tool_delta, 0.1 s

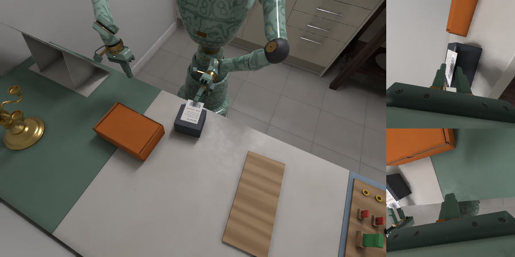R -277 658 626, 18 97 -18, -85 24 46, 0. L 23 723 531, -47 15 -87, 7 99 13, 22. Base. Camera 803, 1 88 47, 100 -1 0

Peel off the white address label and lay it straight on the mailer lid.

R500500500 L500499500500500500500 B500500500
